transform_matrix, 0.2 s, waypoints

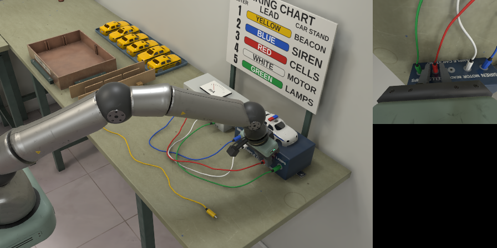R 723 -330 49, 37 0 -93, 1 100 0, 24. Camera -21 -924 919, 47 63 -62, 80 -60 0
matrix: -0.927 0.005 0.375 0.723 0.005 1.000 -0.003 -0.330 -0.375 -0.001 -0.927 0.049; gripper: 0.024

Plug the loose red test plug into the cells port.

matrix: -0.929 0.010 0.371 0.722 0.010 1.000 -0.002 -0.330 -0.371 0.001 -0.929 0.050
